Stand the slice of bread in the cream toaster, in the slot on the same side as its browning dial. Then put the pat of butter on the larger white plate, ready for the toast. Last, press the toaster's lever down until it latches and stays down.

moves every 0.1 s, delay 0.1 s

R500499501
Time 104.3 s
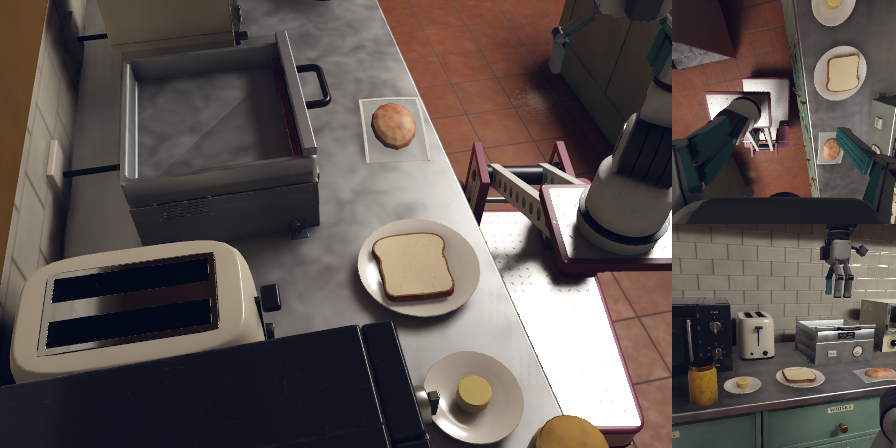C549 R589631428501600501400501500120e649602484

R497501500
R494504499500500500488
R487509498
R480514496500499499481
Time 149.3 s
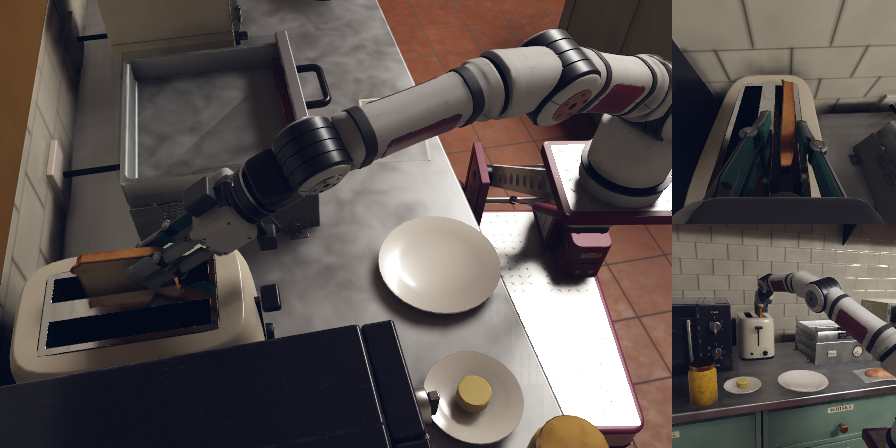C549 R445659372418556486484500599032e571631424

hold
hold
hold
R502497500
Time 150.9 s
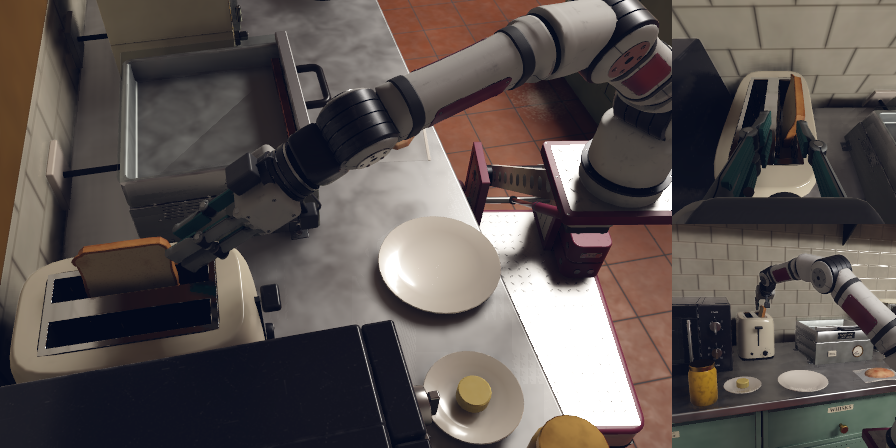C549 R460651374419557485481499598032e584615425

R549493507505494492500
R549499505505493491512e523473522
R549507502506491490500
R547513500507491489500
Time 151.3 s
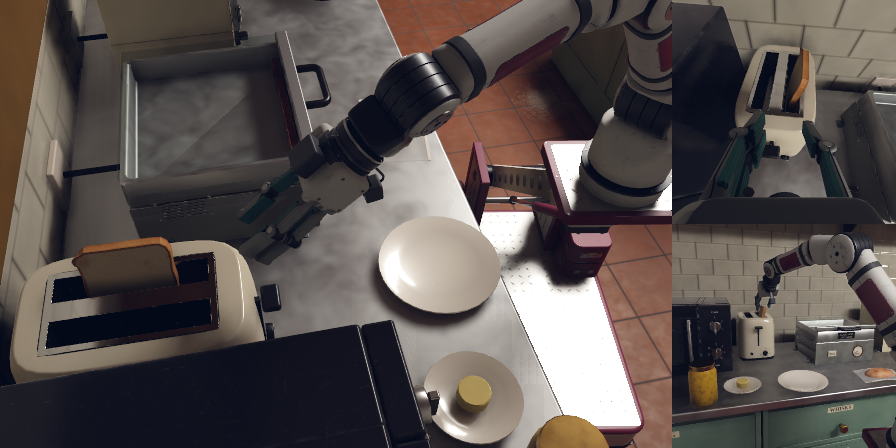C549 R481650376428567482472495596047e597601433

R546521494508490487500
R543526491508490487507
R542530488508490487500
R540532487508490487500
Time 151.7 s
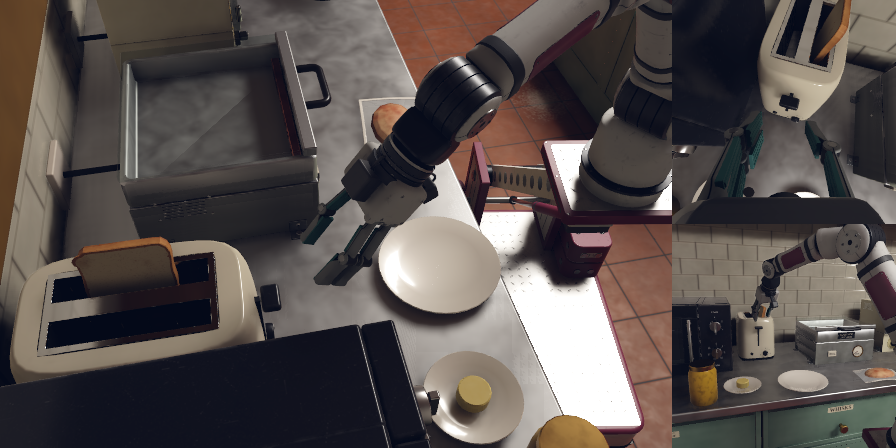C549 R503662373446582481455490589054e603596438

R540534487508489487500
R541533487508489487507
R541533487508489487500
R540532487508490487500
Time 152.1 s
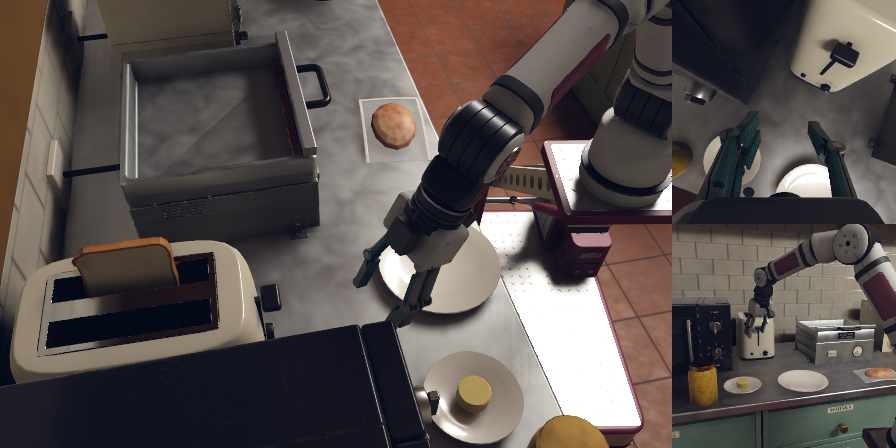C549 R518675367463592484441490580061e602597436

R540533487508490487500
R540532487507489488506
R539531488507490488500
R538529488507491488500
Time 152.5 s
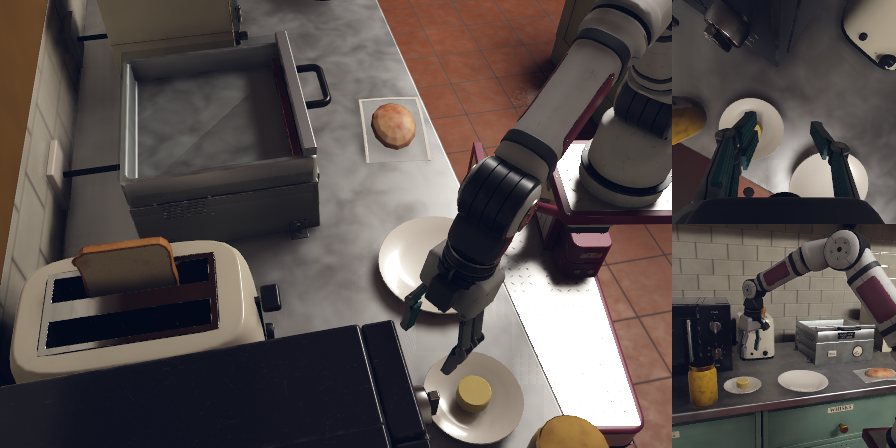C549 R537692361485599492426494567067e599602429

R532525490506492490500
R525519493505493492500
R518513495503495494500
R512508497502497496500
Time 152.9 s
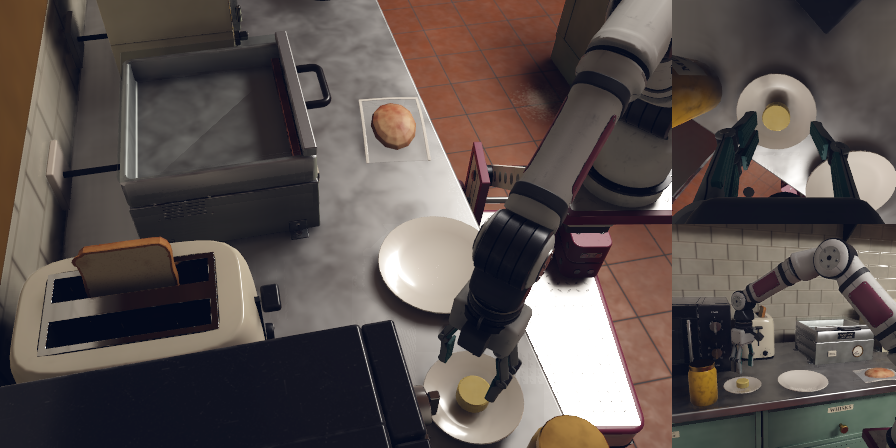C549 R548701357498600499420499559067e597606425

R506503499
hold
hold
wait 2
R500498501
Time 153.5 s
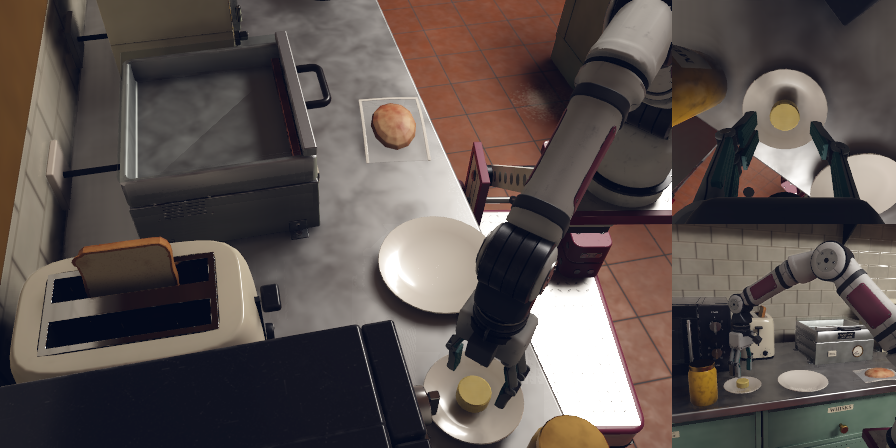C549 R550703356500600500419500558067e597608423

R499498501
hold
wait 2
R501504500
R501510501
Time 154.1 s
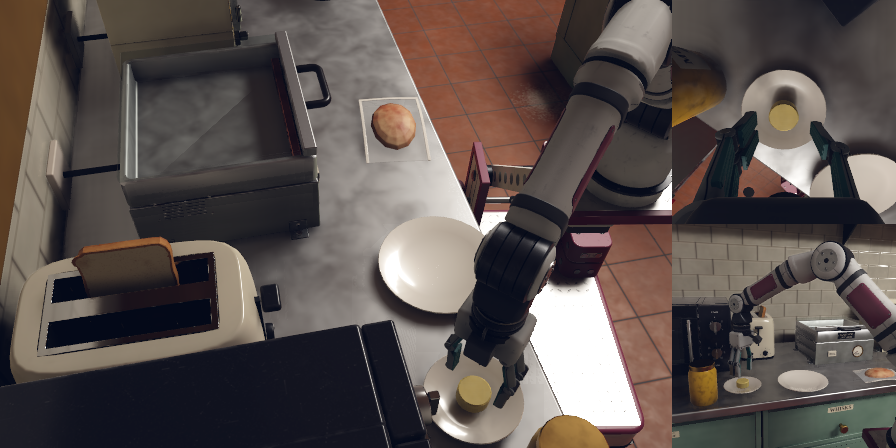C549 R550703356500600500419500558067e596608423

R500517501
R500520501
R501518501
R501512501
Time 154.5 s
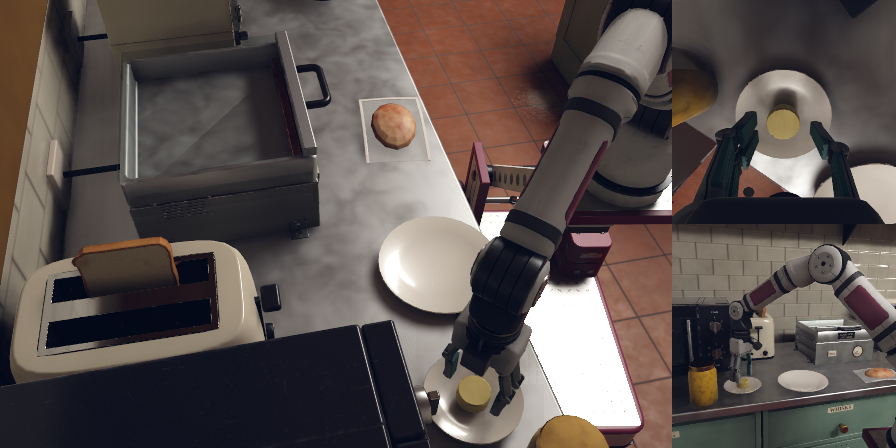C549 R549710356500600500419500558067e595610421

R501506501
hold
hold
R500498501500500500477
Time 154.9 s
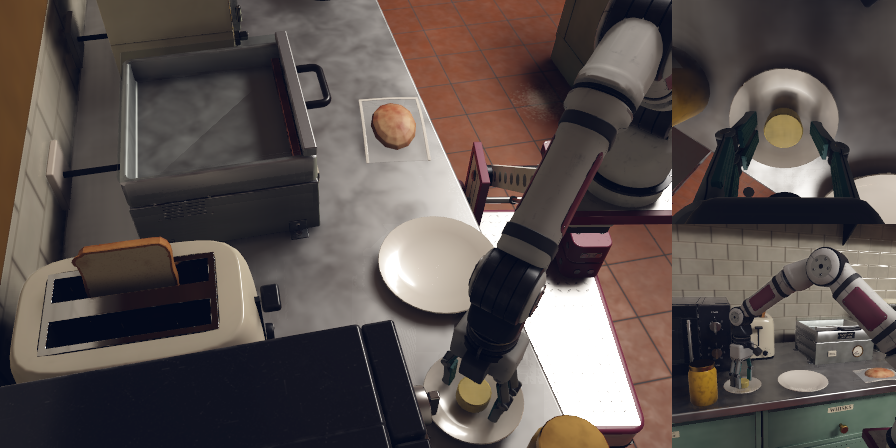C549 R550714356500600500419500558067e594611420

hold
hold
hold
hold
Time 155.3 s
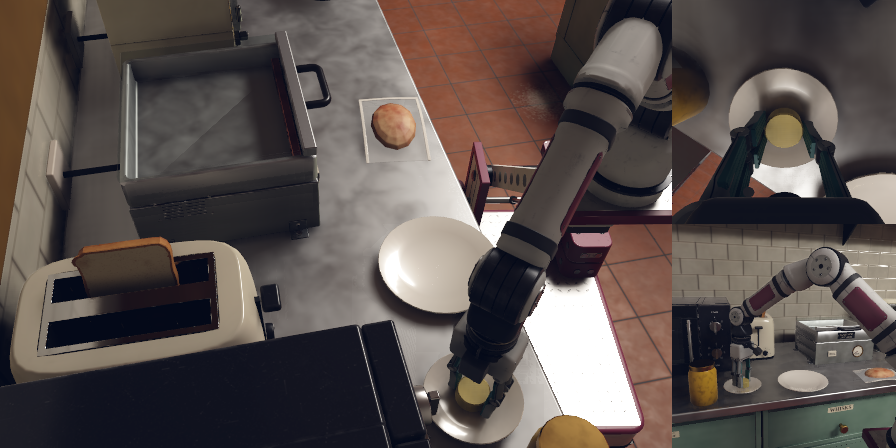C549 R550714357500600500419500558045e594611420

hold
R501493502
R500487504
R499482511500498500500
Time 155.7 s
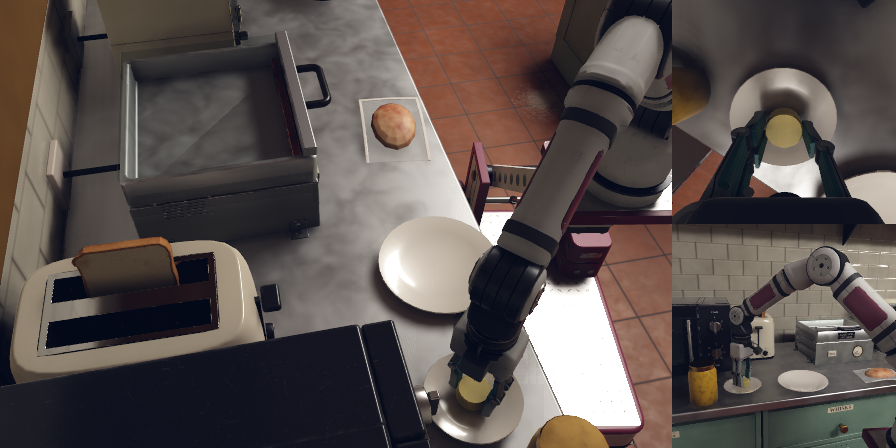C549 R550712357500600500419500558044e594611421

R499480520500496500500
R498483533500494500500e503481526
R496489543500491500500e501481530
R495495549500488500500e502481532
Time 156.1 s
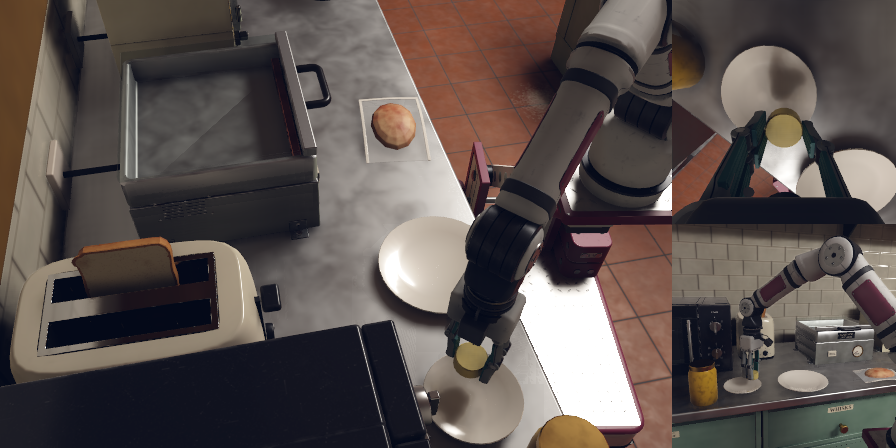C549 R548705370500600500414500550044e596603432

R495497553500487501500e503482533
R495498554500487501500
R495499554500488500500
R495499553501488500500
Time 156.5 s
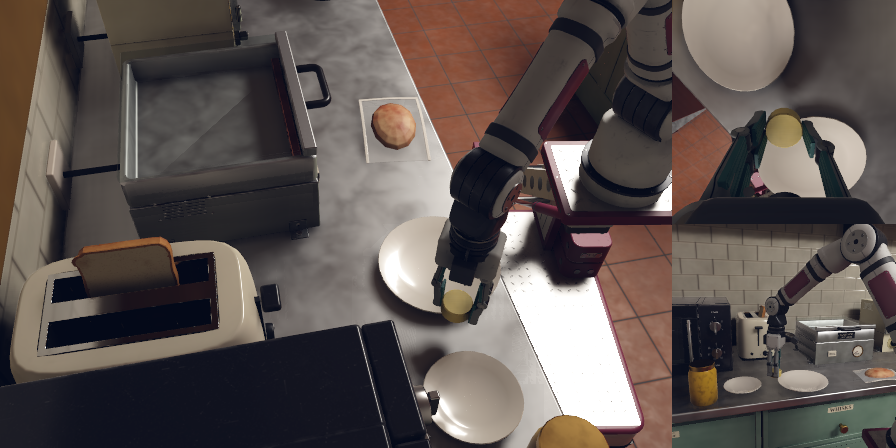C549 R546705394500600499405500533044e598595446

R495501551501488500500
R496507541501491500500
R497512532500494500500
R498515520
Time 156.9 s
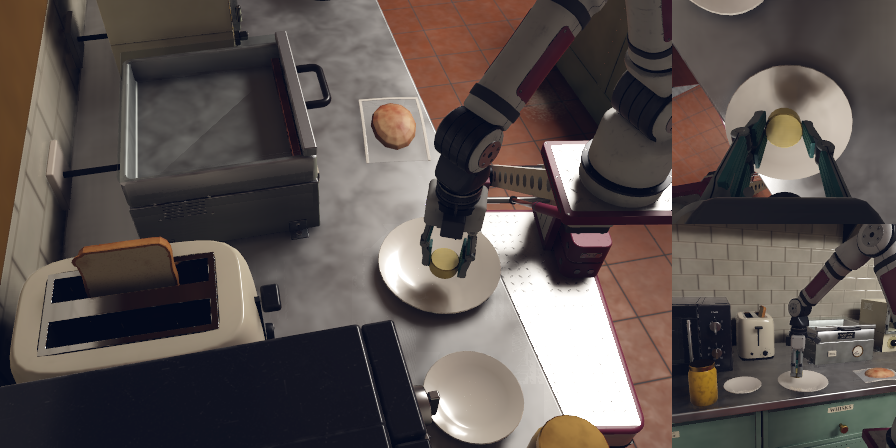C549 R544708412500600499402500519044e599592454

R499514512
R500511505501500500500
R500505502501500500518
hold
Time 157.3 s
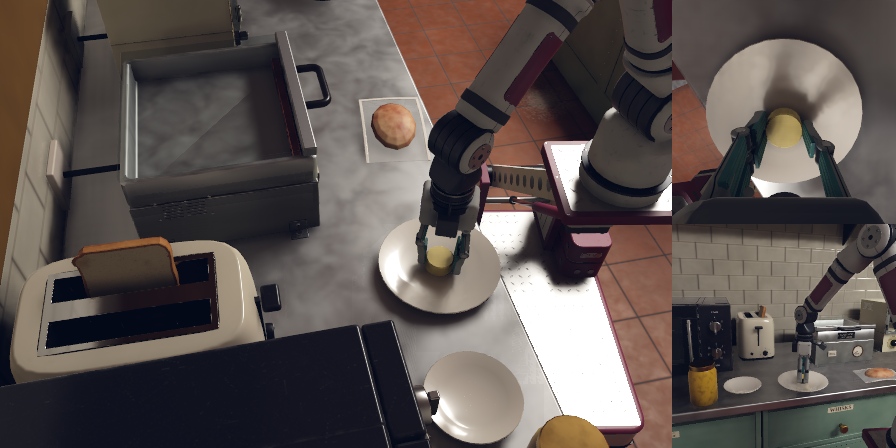C549 R544714415500600500402500518049e597593454

R501499500
hold
hold
hold
R500493500
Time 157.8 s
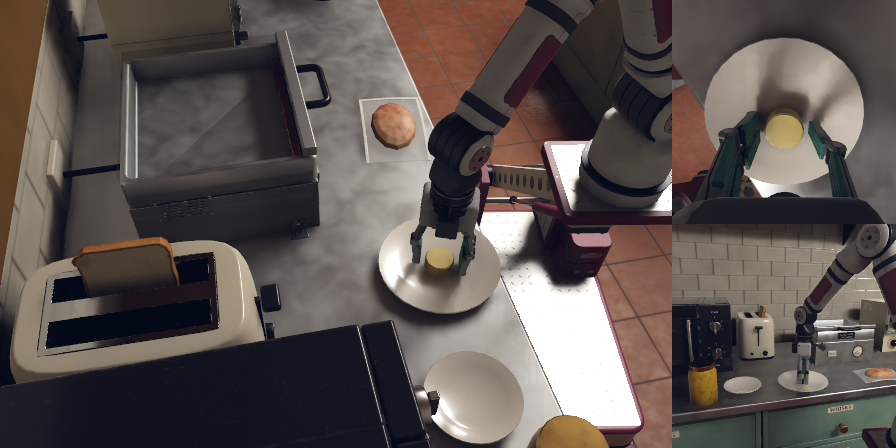C549 R544714415500600500402500518062e597593454

R500487500
R497479497500499501500
R492473493500498502493
R485470486500497504500
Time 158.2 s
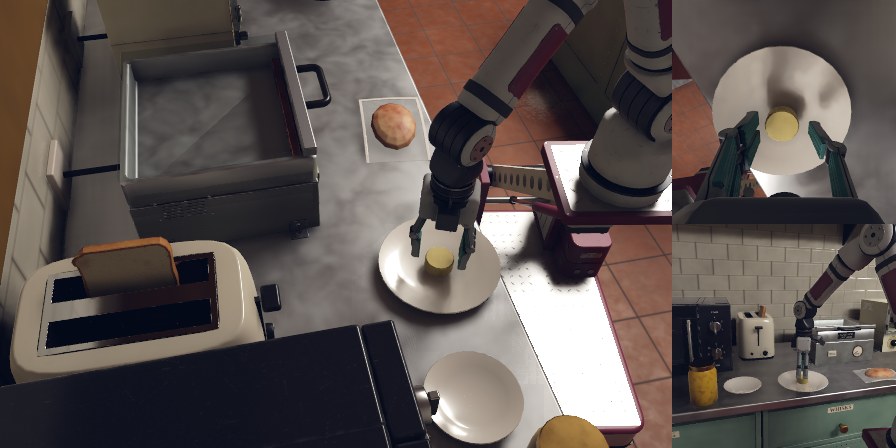C549 R542706414499600500401499517062e600592455

R479468480500497506485
R473469475500496507500
R468470471500494508493
R467471469500494509500
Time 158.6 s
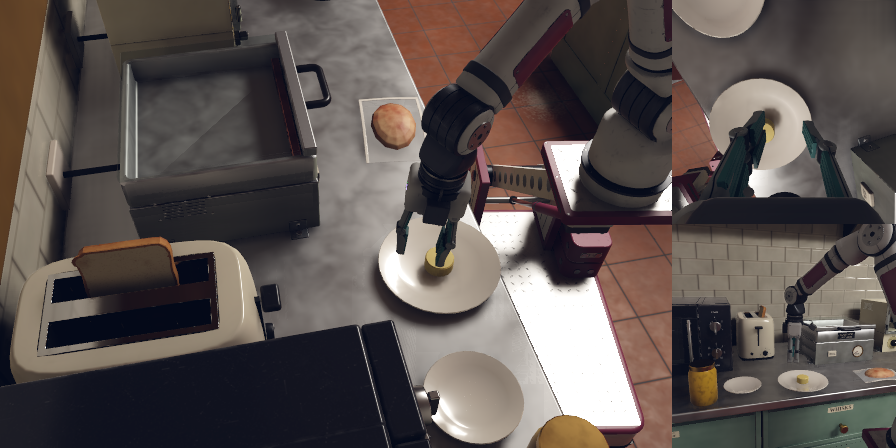C549 R532694405490600500401490511044e600592453

R467471469499494509493
R467471470499494509500
R466471469500494509493
R467471469500494509500
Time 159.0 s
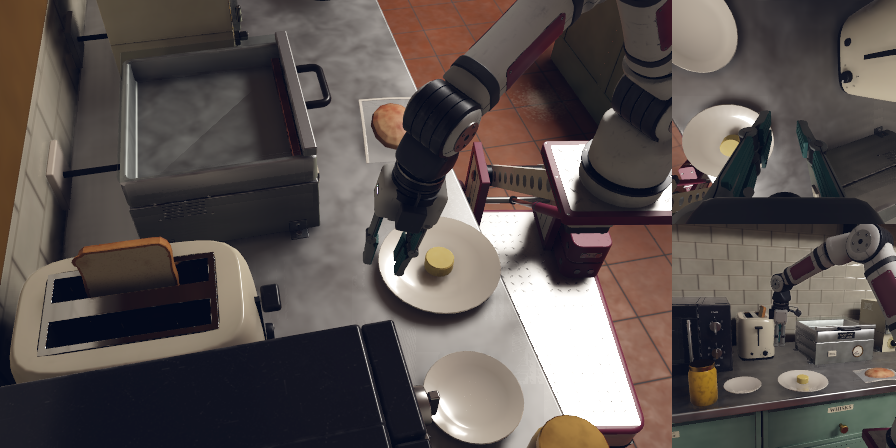C549 R515680389476597498403476501024e594597445

R467471470500494510493
R466472472499494510500
R466475473499494509494
R464480478500495508500
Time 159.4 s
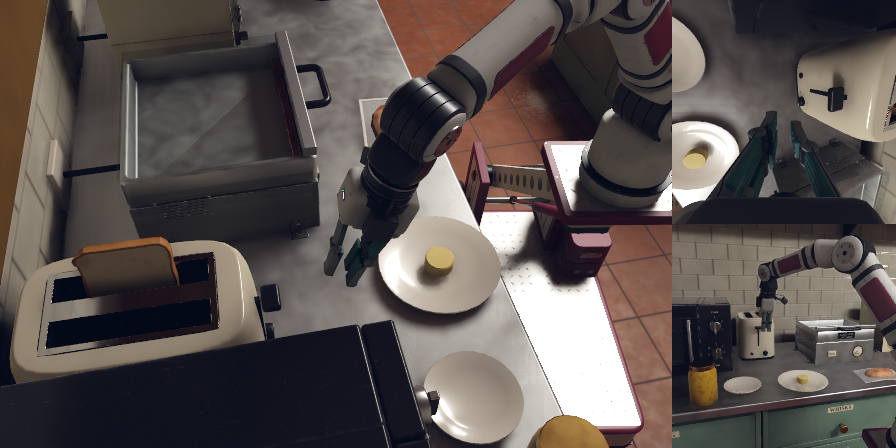C549 R500668376463593496407463492010e588605437

R464485482500495508497
R466490488499496507500
R471495494499497505500
R479497497499498504500
